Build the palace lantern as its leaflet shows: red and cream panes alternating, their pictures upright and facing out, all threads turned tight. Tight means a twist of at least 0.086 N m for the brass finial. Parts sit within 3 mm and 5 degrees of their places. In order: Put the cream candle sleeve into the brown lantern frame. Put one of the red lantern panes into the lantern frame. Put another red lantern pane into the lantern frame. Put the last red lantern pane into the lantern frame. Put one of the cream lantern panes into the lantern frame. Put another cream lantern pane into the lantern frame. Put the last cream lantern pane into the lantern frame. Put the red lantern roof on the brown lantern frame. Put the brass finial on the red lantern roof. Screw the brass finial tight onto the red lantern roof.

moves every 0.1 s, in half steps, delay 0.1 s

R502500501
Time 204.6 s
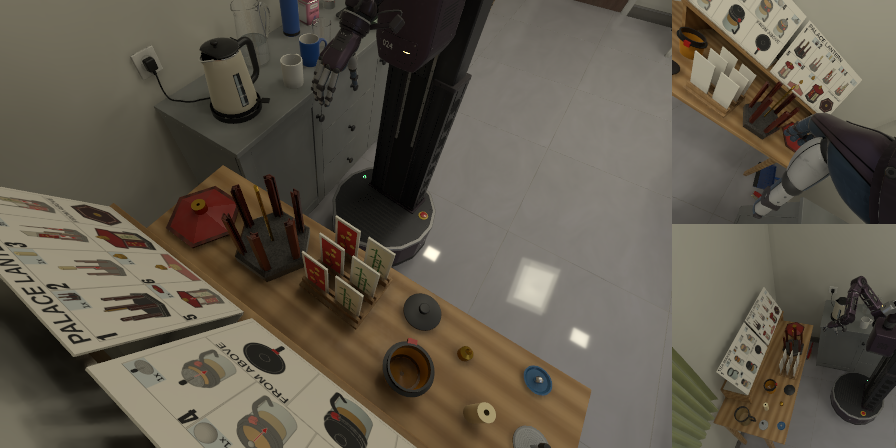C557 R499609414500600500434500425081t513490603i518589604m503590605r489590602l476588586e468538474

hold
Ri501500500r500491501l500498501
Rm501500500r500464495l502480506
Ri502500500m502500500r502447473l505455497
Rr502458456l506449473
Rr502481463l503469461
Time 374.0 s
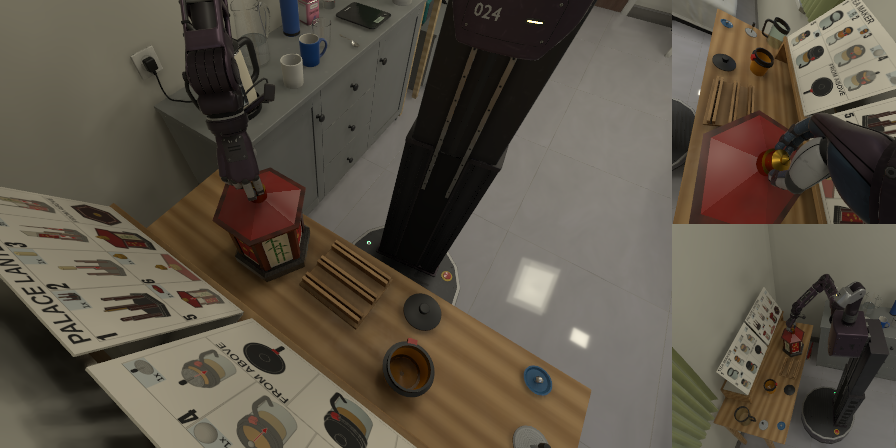C557 R458617354498598521510522403023t511521604i520556605m505557605r492536547l482535543e450532422

R502500501500606500500
R502500501500612500500
R502500501499618502500
R502500501499620502500
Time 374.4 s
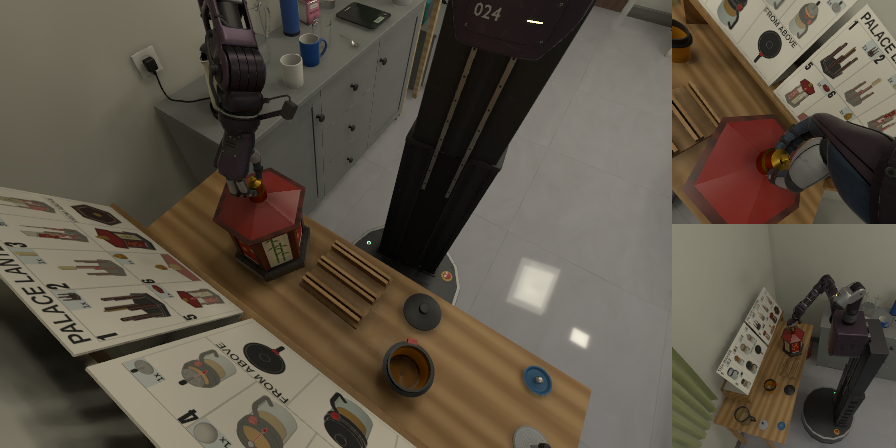C557 R457617354513598517443522421023t512522604i520556605m505557605r492536547l482535543e450534420

R502500501499620502500
R501500502500616500500
R503500503502606501500
R504500501502598501500e493496439
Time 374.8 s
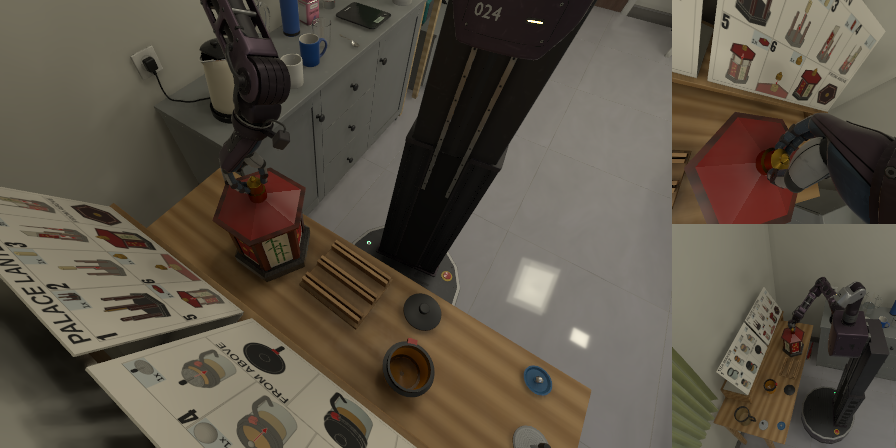C557 R457617355521598502403521486023t513521604i520556605m505557605r492536547l482535543e449538411

R504500501502586501500e493476433
R502500501501572502500e494466436
R502498501501548502500
hold
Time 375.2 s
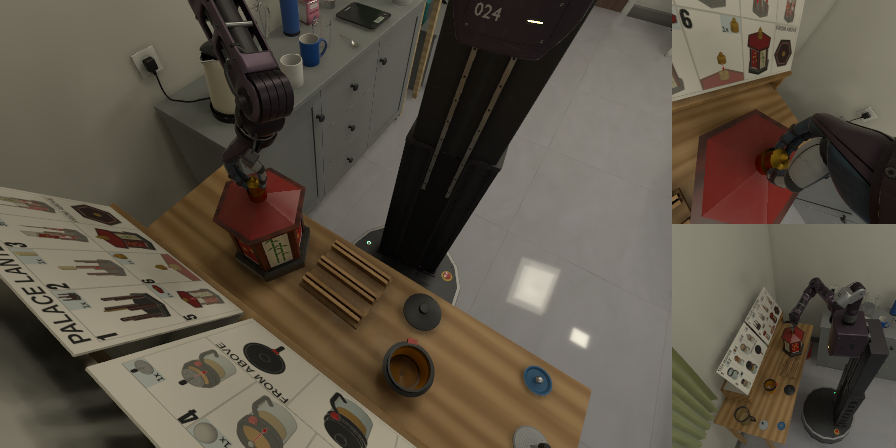C557 R457617355519598491410521539023t513521604i520556605m505556605r492536547l482535543e448533400

hold
hold
R502500499t501507498i500496499m500497499
R502500499500498500500t500502500i500499500m500499500
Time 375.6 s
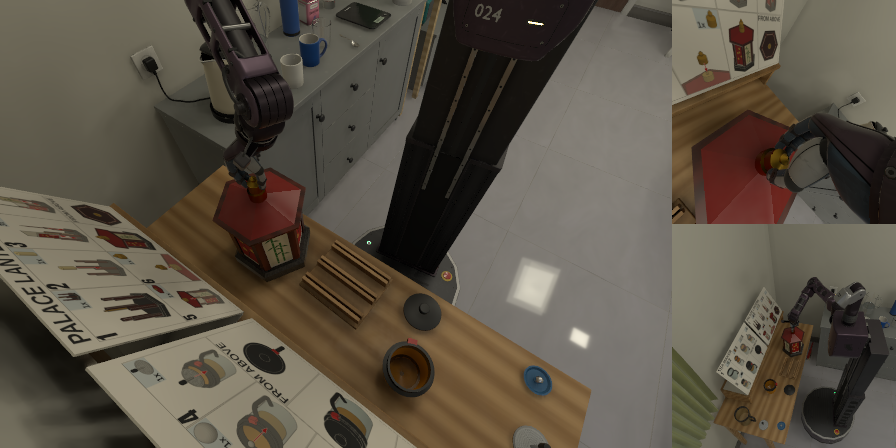C557 R457617355518598491412520544023t513521604i520556605m505556605r492536547l482535543e448533400

R502500499500490500500t500499500i500502500m500502500
R502500499500480500500t500497500i500504500m500504500
R503500497500460500500t500494500i500506500m500507500r500500501l500500501
R502498499500440500500i500505500m500506500r500499504e499488523
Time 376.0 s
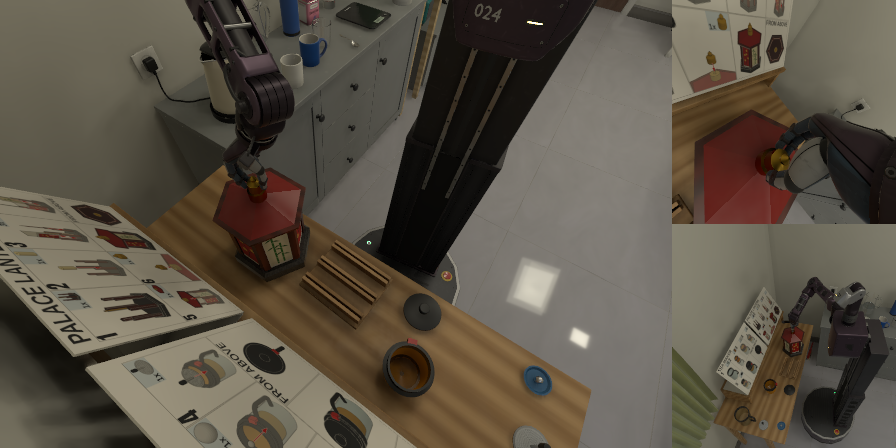C557 R457617354520598494407521531031t513518605i520560605m505560605r492536547l482535543e448533401

R502498499500416500500t500497500r500499503l500498504
R502500499501398498500m500501500r500498505l500499503e503496561
R504500499500386500500r500500503l501498503e508510578
R504498501500384500500r500500503l501499502
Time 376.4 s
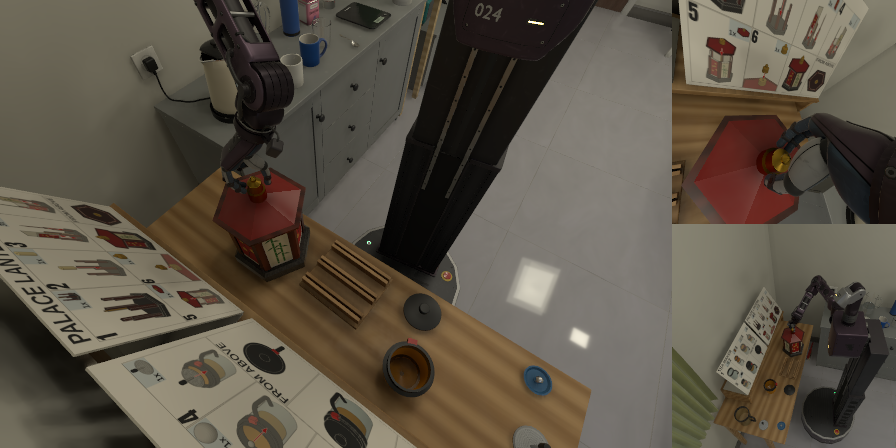C557 R458617354520598507408521468037t513515605i520563605m505564605r492534552l482533547e448532411

R504498499500384500500r500500502l500499502
R504500499498384499500
R504500499498388499500r500500501l500500501
R502498499498394499500r500500501
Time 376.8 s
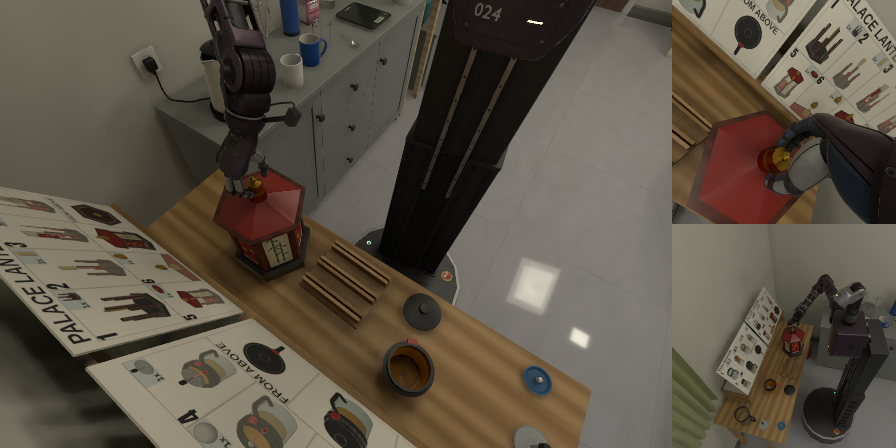C557 R458617355509598520458522412037t513515605i520563605m505564605r492534554l482532549e450531421

R503498497498398499500l500501501
R505500497500404500500r500499501
R505500497500404500500
R504498499500404500500e497504480
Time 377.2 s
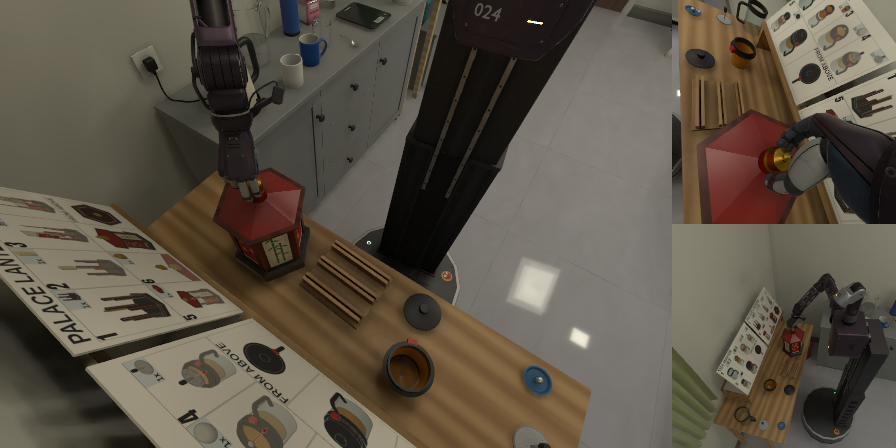C557 R458617355495598521523522405037t513515605i520563605m505564605r492534555l482533550e450530421

R504498499500402500500
R506500502500396500500
R506500502500388500500
R506498502501384498500
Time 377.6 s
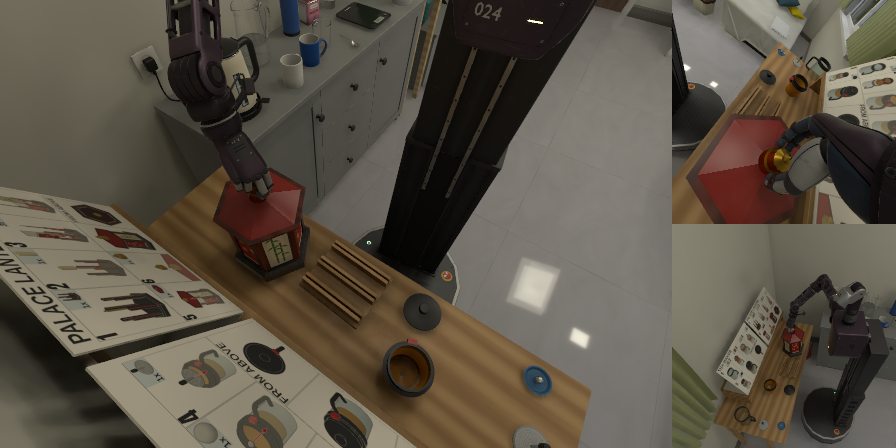C557 R458617355483598513579521442037t513515605i520563605m505564605r492534556l482533550e449532414

R504498501501384498500
R504498501500382500500
R503500503500384500500
R501500502500384500500e499500448
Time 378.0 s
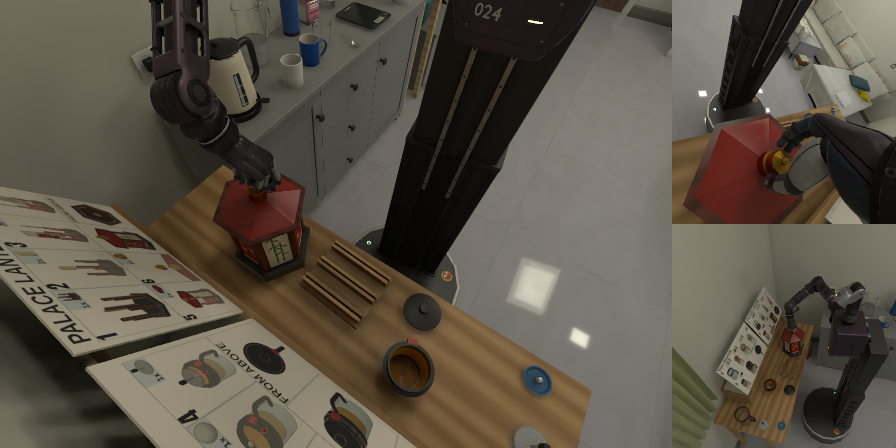C557 R458617355480598497597521516037t513515605i520563605m505564605r492534556l482533550e448534405

R499500502500384500500
R499498502499384502500e501492454
R501500502499386502500
R500498500501400502500e502488465
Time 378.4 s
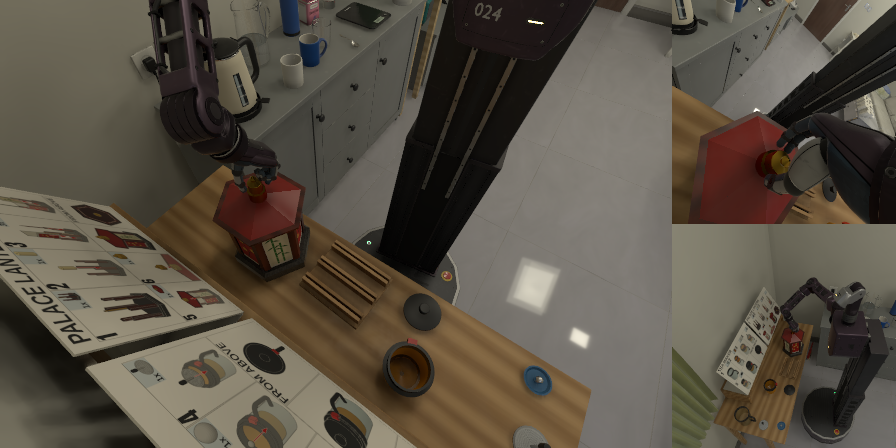C557 R458617355489598482556521580037t513515605i520563605m505564605r492534556l482533550e448533396

R500500500502420501500e502486473
R500498500500450500500
hold
hold
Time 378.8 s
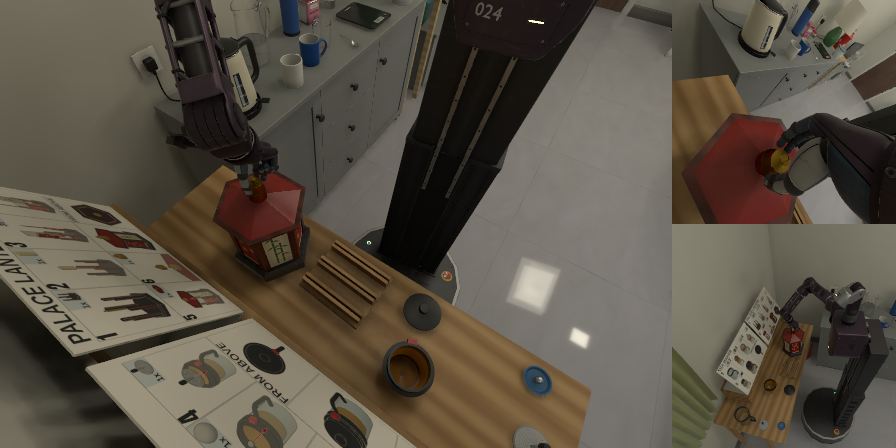C557 R458617355496598480521521595037t513515605i520563605m505564605r492534556l482533550e449531392

hold
hold
Rt500505500i500495500m500495500
hold
Rt500505500i500495500m500495500
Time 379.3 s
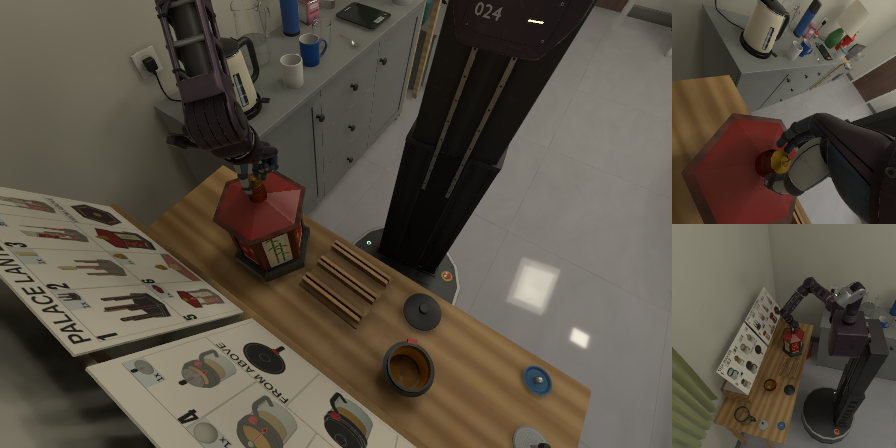C557 R458617355496598480522521595032t513517605i520561605m505561605r492534556l482533550e449531392

Rt500505500i500495500m500495500
Rt500499500i500495500m500495500
Ri499495500m500495500
Rt500505499i499499499m500499499
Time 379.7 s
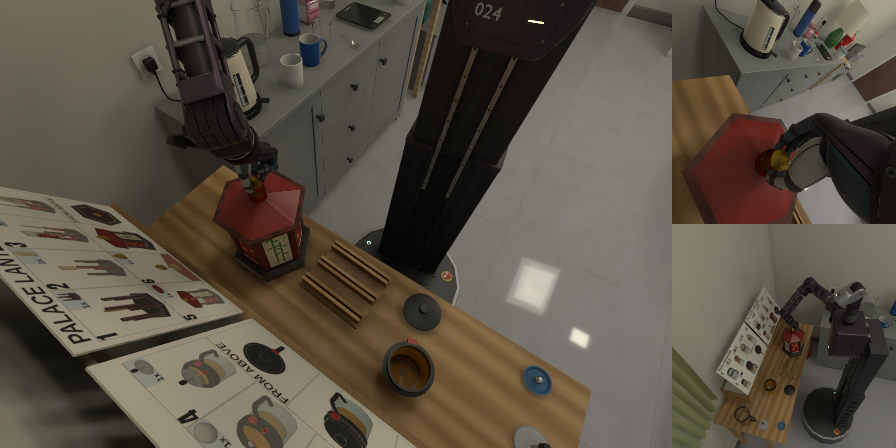C557 R458617355496598480522521595025t513518605i521556606m505556606r492534556l482533550e449531392

Rt500511498i499498499m500498499r500500498l500500499
Rt501515497i499496499m500497498l501500498
Rm500496498r500500497
R504498501500510500500i499494498m500495498l501500498
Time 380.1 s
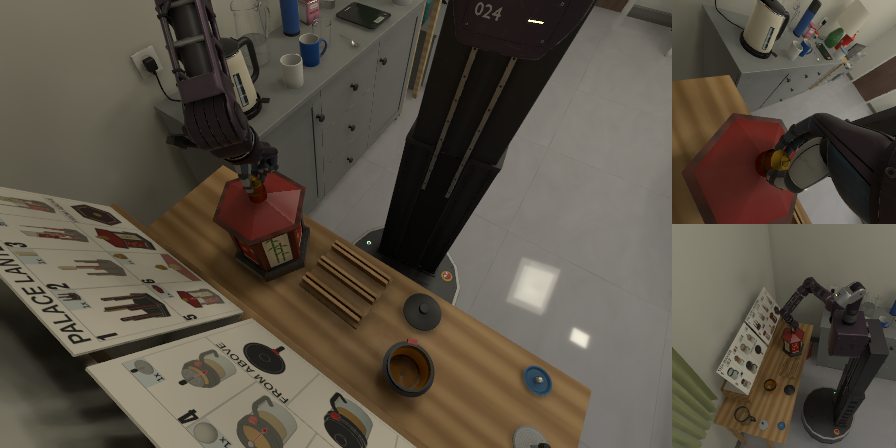C557 R458617355496598480522521595023t513521604i520556605m505556605r492534554l482533549e449531392

R506500502499532502500m500494498r500500498l500500498
R506500500499560502500t500508498i500496499m500496499r500500498l500500498
R506498500500588500500r500500498l500500498e498500520
R507498498500606500500t500509498r500500498
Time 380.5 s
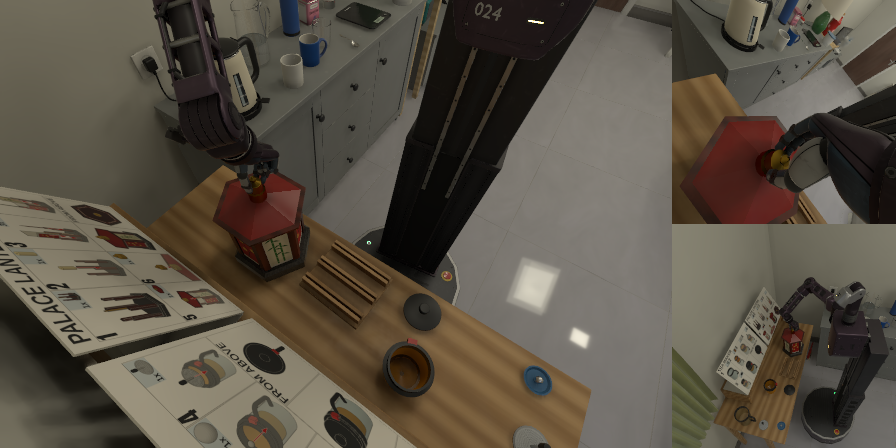C557 R458617355490598482547521586023t513520605i520555605m505556605r492533551l482533546e448531394

R507498498500614500500r500501498l500500498
R507500498500614500500t501511498i499496499l500501498
R505500497500612500500t501512497i499495499m500495498r499501498e498496548
R505498497500614500500t502513497
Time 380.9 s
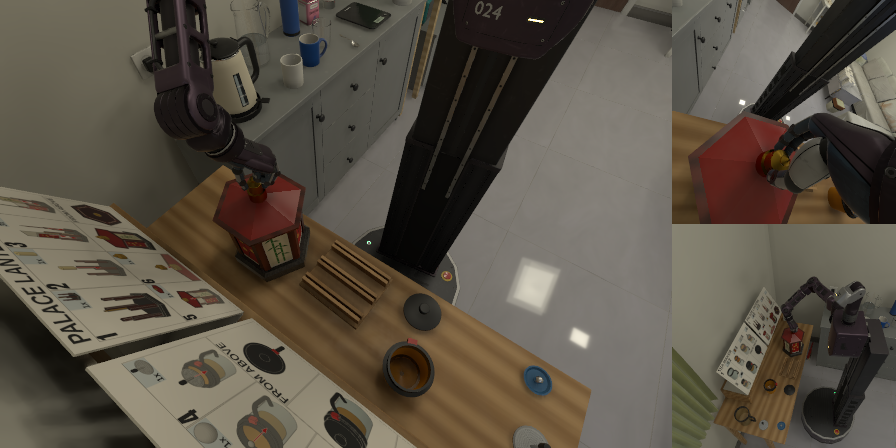C557 R458617355480598495594521528023t512520605i520555605m505556605r492534549l482534544e448532402

R505498497499612502500r500501499l500501499
R503498497499612502500r500501499
R503500497498612501500r500501499
R502500499498612499500
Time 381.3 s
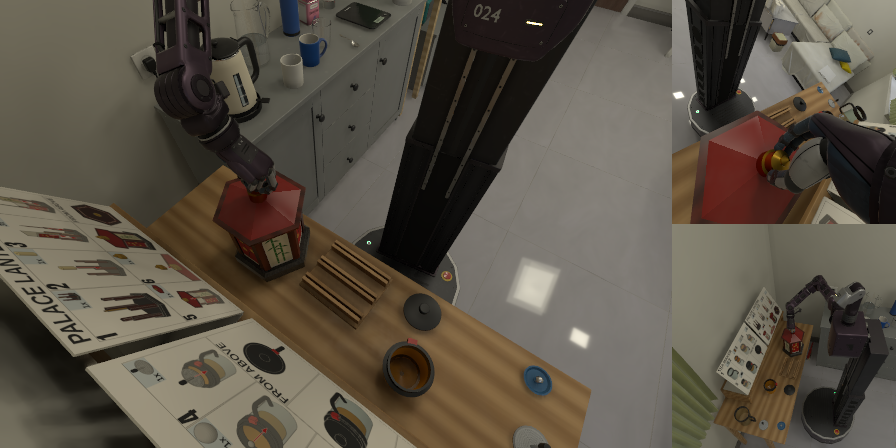C557 R458617354481598511586522454023t512520604i521555605m506556605r492535547l482535543e449531413

R502498499498608499500
R502498499500604500500
R502500499499600502500
R502500501499596502500t504512497m499494498r500501500
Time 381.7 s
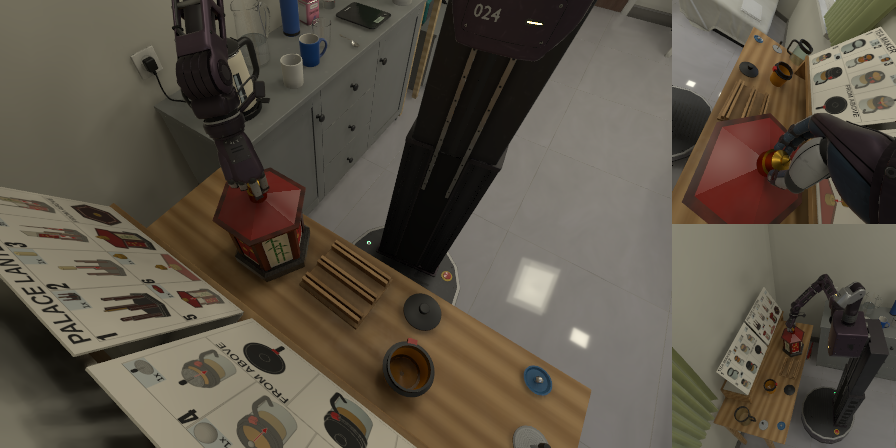C557 R458617354494598520533521408023t511521604i521555605m506557605r492536547l482535543e450531421

R502498501499596502500
R500500500500598500500
R500500500499606502500
R500500500501608502500
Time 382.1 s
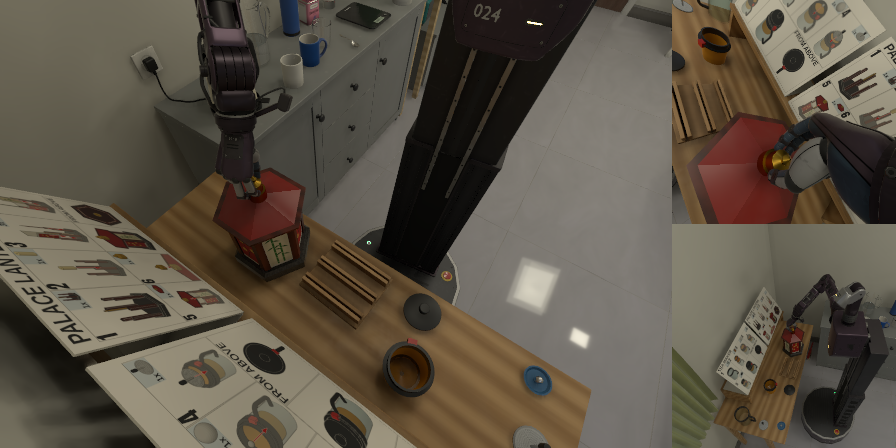C557 R458617354508598520468521408022t512521604i521555605m505557605r492536547l482535543e450533422

R499500502501610502500
R497500503501608502500
R499500504499598502500
R499498504499586502500t503510498m500491497e494506457
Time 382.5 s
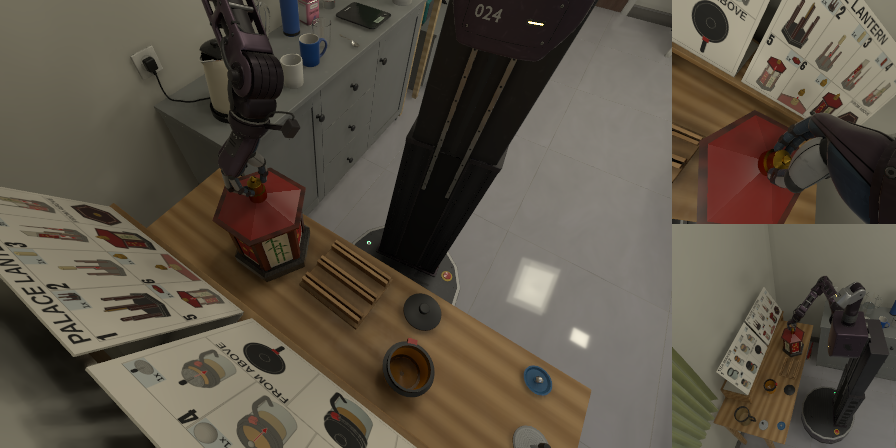C557 R458617354519598510414521453022t512522604i521555605m505558605r492536547l482535543e449536415

R501498504502570501500
R501500504502556501500
R503500503502536501500
hold
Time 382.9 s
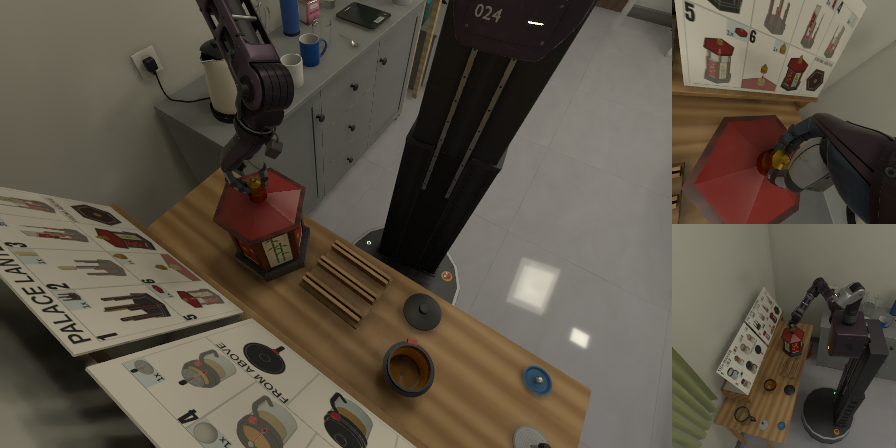C557 R457617354521598501402521496022t512521604i521555605m505557605r492536547l482535543e449537409

R504498501500504500500t506511497i498495498m499493498
hold
hold
R504500501500502500500t505513497i498493498m500492498
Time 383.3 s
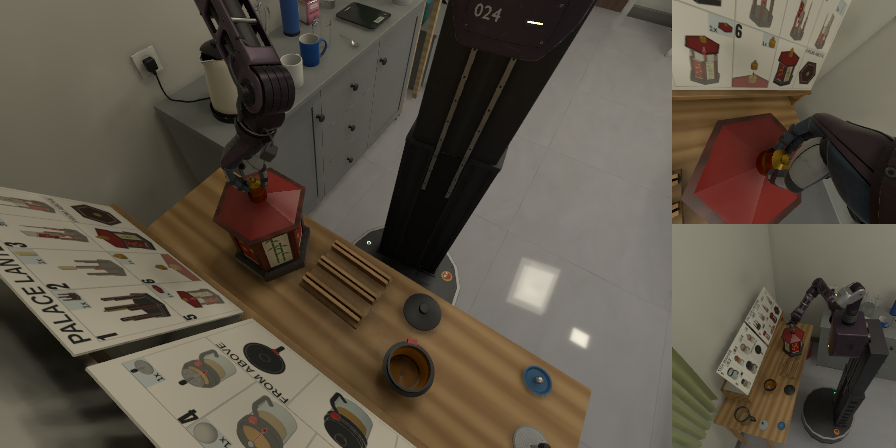C557 R457617354521598500402521499022t512521604i520555605m505557605r492536547l482535543e449537409

R502500499500504500500t505519494i498490497m500490496
R502498499500512500500t505520494i498489497m500489496
R504498501500520500500
R504498501500530500500t506520494
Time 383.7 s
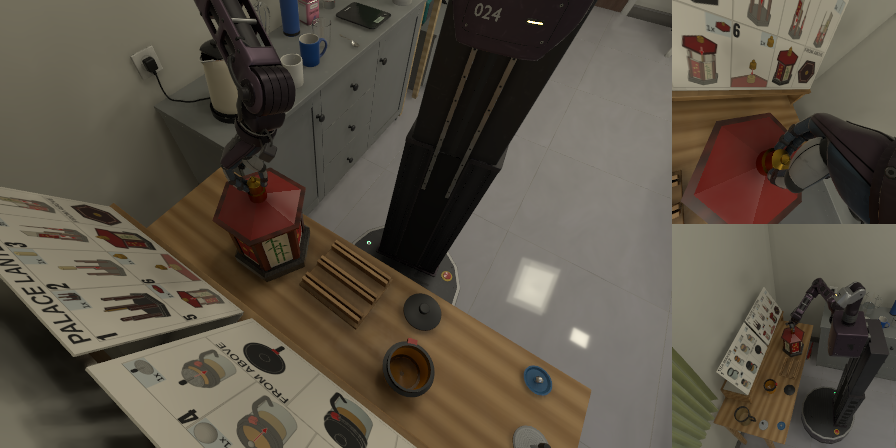C557 R457617354521598499402521504022t512522604i520555605m505557605r492536547l482535543e449537408

R503500503500538500500e499494477
R503498503500542500500e496478463
R503498503502540501500
R503498503502536499500e498484472
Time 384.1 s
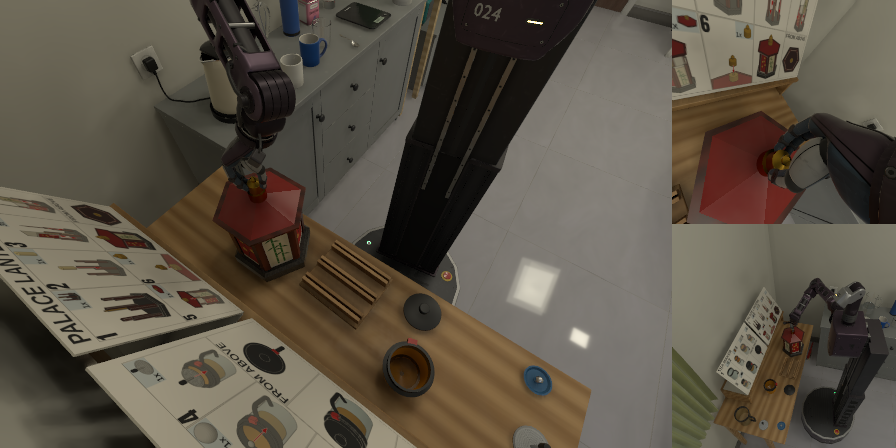C557 R457617354519598494406520528021t511522604i520554605m505557605r492536547l482535543e448535402

R505498506501530498500
R505498506500520500500t509520494i498492497m500488495e500490487
hold
hold
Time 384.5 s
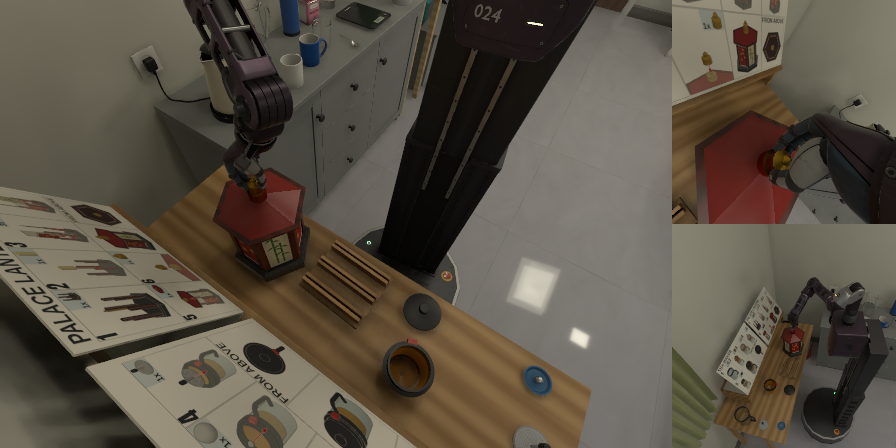C557 R457617354518598491412520543021t510522604i521554605m505557605r492536547l482535543e448533399

hold
Rt508515496i498493498m499490497
Rt503505499i499498499m500497499
Rt500499500i500501500m500501500
Rt500497500i500503500m500503500
Rt500495500i500504500m500505500
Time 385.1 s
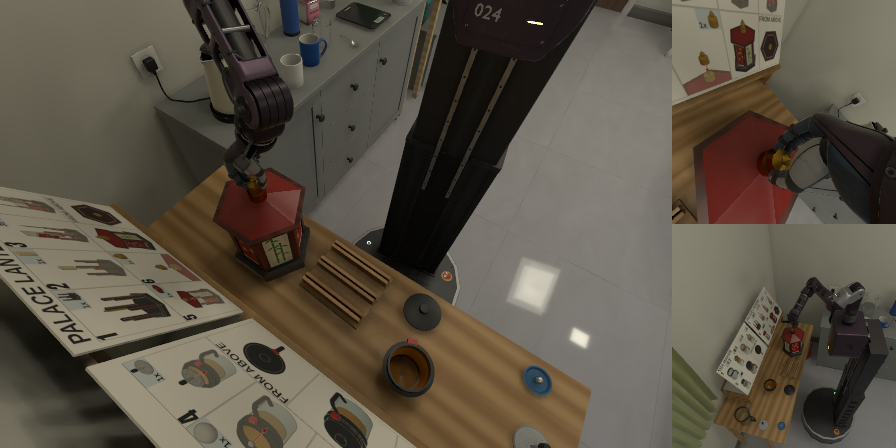C557 R457617354518598491412520544025t511520604i521556605m506558605r492536547l482535543e448533399

Rt501484500i501517500m500516500r500498502l500499503
Rt501478500i499525500m500521500r500499502
Rt502483500i499519500r500498505l500498505
Ri498508500r500500504l500500503
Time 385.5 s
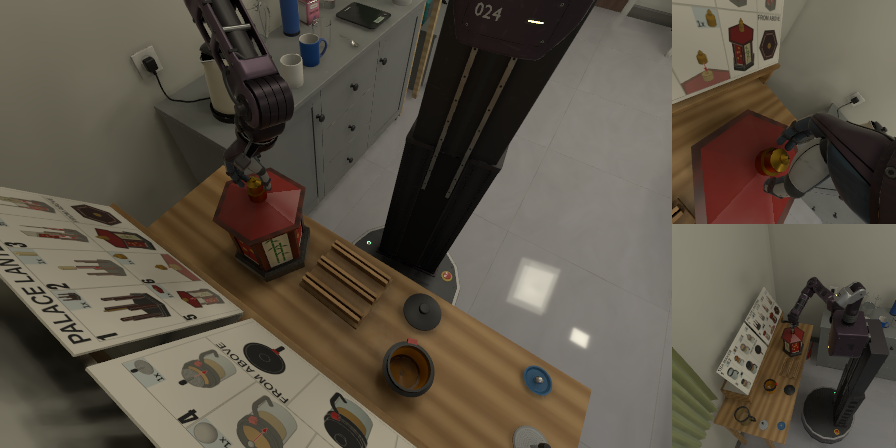C557 R457617355518598491412520544062t511502605i521577606m506576606r492535549l482534545e448533399

Rt501498500i499501500r500500502l500500502
R502496499r500500502l500500501
R502482499l500500501e498480501
R502464499500498500500e496464505
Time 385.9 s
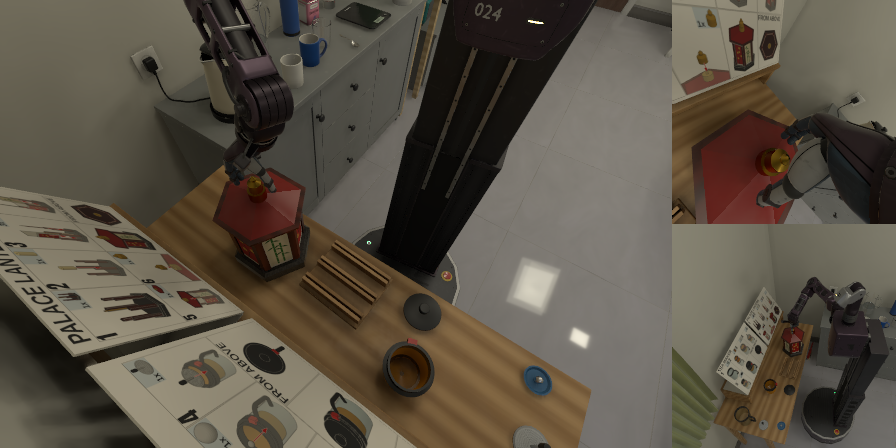C557 R457617354518598491412520544071t513498605i520580605m506581605r492534553l481533548e448532399

R502448499500492500500r500499502l501499502
R502444501502482501500
R504450501501472502500
R504460499501466504500e502466515
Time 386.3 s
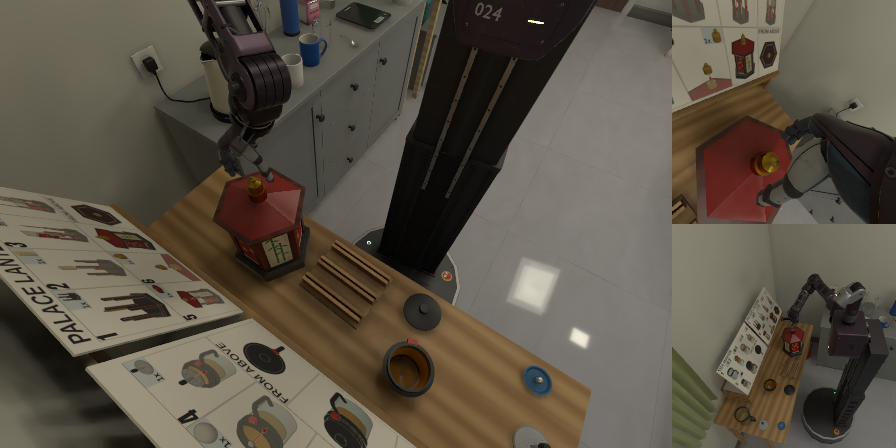C557 R457607354519598493409520537071t513498605i520580605m506581605r492533555l482532550e448524402

R502466499501462504500e503476520
R503468497501462502500e502484528
R502468499501462502500e502490534
R502468499501462504500e502492534
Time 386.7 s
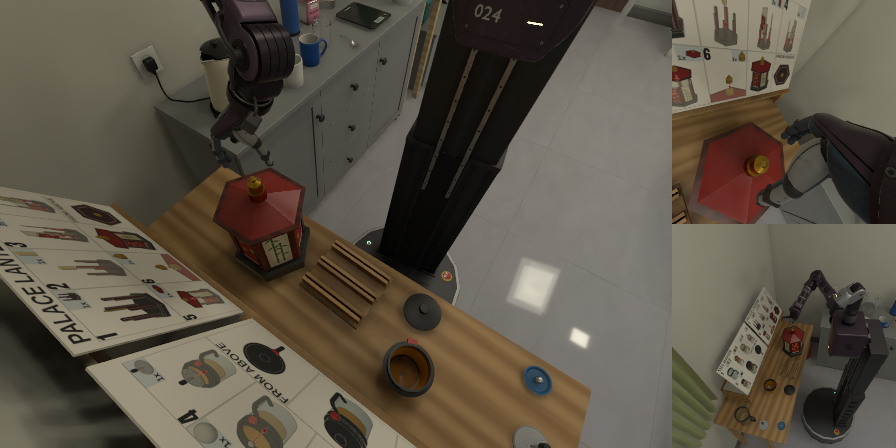C557 R458600354518598498402518512071t513498605i520580605m506581605r492533555l482532550e448520407

R502468499501462504500
R502468499501462504500
R504470499499462502500
R504470499499464502500
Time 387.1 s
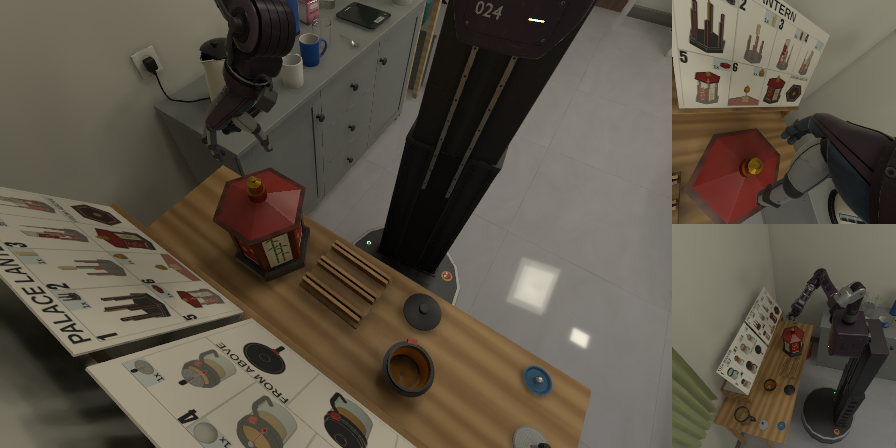C557 R457594354515599503402515486071t513498605i520580605m506581605r492533555l482532550e449520415

R502476499499472502500e507520540
R502484499499482502500
R502492499499490502500
hold
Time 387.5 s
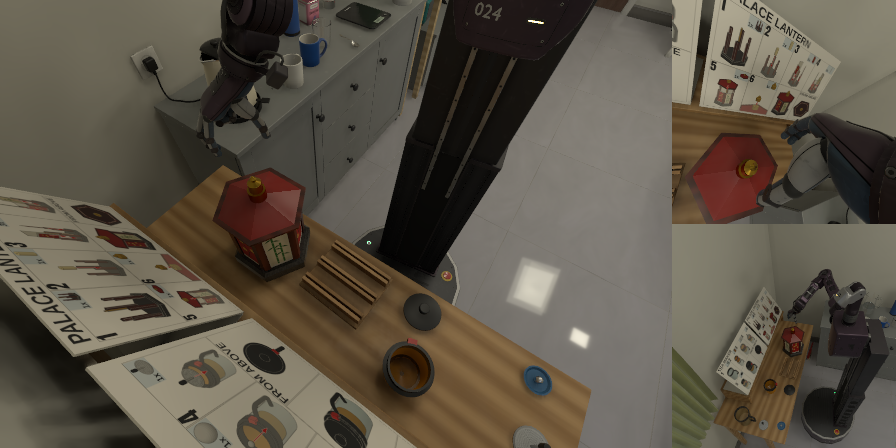C557 R458590355513599505406514469071t513498605i520580605m506581605r492533555l482532550e450523420

hold
hold
hold
hold
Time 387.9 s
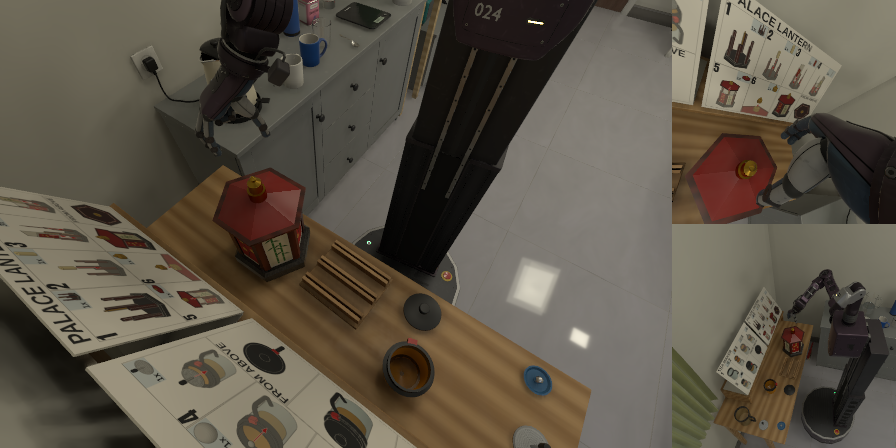C557 R458590354513599504406514468071t513498605i520580605m506581605r492533555l482532550e450523420

hold
hold
hold
hold
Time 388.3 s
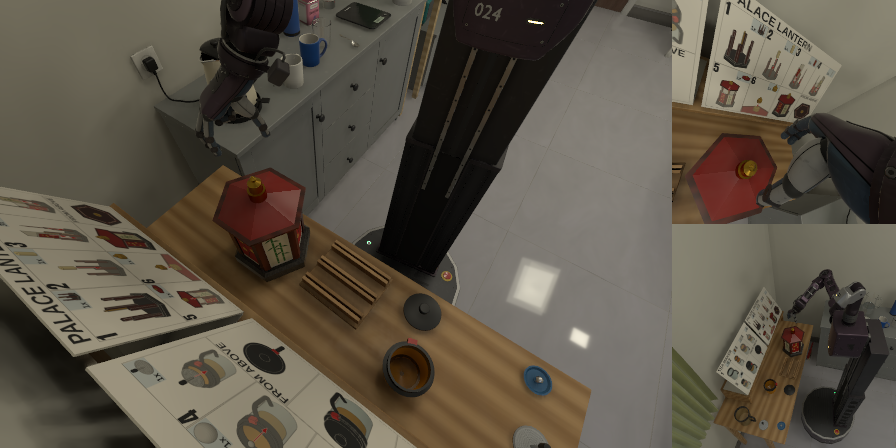C557 R458590354513599504406514469071t513498605i520580605m506581605r492533555l482532550e450523420

hold
hold
hold
hold
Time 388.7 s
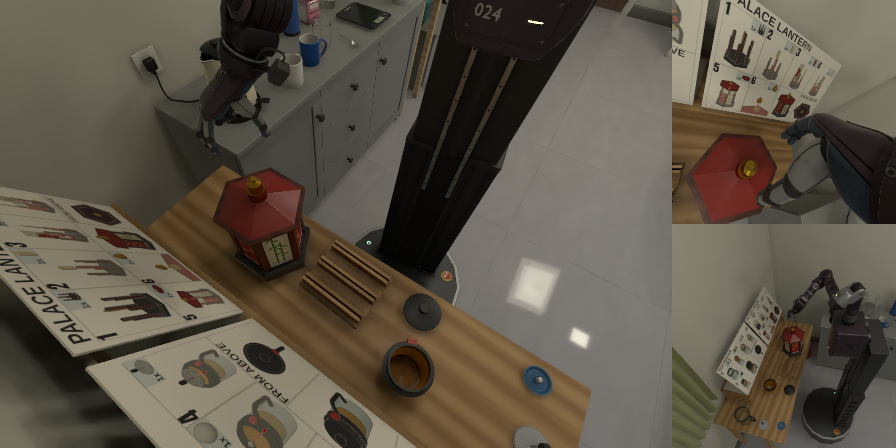C557 R458590354513599504406514469071t513498605i520580605m506581605r492533555l482532550e450523420

done
